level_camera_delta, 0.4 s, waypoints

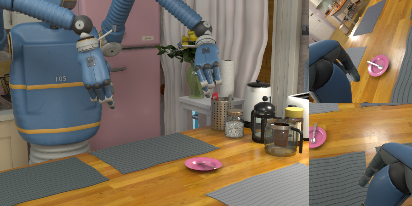R -183 375 1813, 23 83 51, 9 50 -86, 40, tips 26 26 198, 27 114 200, 10 70 120, -18 65 106. L 226 384 1899, 18 98 -9, 12 7 99, 34, tips 28 -29 193, 31 -108 178, 11 -70 120, -18 -64 107. Camera 627, 0 22 98, 100 1 0

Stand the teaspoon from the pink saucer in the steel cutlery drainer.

R553509501535520489477t500520500i501488500m500500501r500500500 L481532399493538484479t502483483i502510500m500500500r500500500
